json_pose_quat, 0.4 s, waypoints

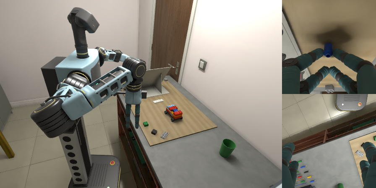R 350 -320 1253, 0 0 -100, 0 100 0, 112, tips 19 -66 131, 19 66 131, -19 66 131, -19 -66 131. L 473 671 918, 35 14 -93, -36 93 0, 13, tips 18 13 131, 19 -16 131, -19 -7 131, -19 7 131. Base. Camera 366 -860 1702, 2 85 -53, 100 0 4
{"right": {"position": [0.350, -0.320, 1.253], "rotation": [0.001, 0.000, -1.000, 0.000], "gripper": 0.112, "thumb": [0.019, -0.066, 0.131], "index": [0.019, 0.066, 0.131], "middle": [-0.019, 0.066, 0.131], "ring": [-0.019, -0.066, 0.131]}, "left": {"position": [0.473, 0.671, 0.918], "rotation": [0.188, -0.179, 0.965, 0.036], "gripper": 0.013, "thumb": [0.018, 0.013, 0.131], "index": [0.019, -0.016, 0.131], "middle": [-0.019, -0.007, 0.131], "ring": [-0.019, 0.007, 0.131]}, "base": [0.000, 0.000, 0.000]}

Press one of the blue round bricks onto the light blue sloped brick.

{"right": {"rotation": [0.001, 0.000, -1.000, -0.001]}, "left": {"position": [0.473, 0.671, 1.006], "rotation": [0.190, -0.152, 0.970, 0.029], "gripper": 0.000, "thumb": [0.018, 0.000, 0.126], "index": [0.019, 0.005, 0.122], "middle": [-0.019, 0.012, 0.121], "ring": [-0.019, -0.011, 0.121]}, "base": [0.000, 0.000, 0.001]}
